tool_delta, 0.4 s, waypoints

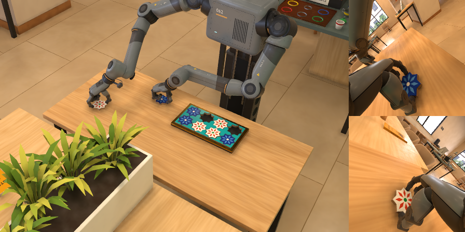R -346 1353 1565, -1 100 0, -95 0 -31, 39, tips 16 8 117, 27 84 117, 6 44 75, -13 40 66. L -33 1354 1607, -1 100 -1, 90 0 -45, 39, tips 17 -9 116, 27 -84 118, 6 -44 75, -13 -40 66. Base. Camera 1364, 2 67 74, 100 -3 0

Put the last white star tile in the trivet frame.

R500500500500500500490t501507494i500495496m500500500r500500500 L500500500500500500490t501494494i500505495m500500499r500500500 B500500500
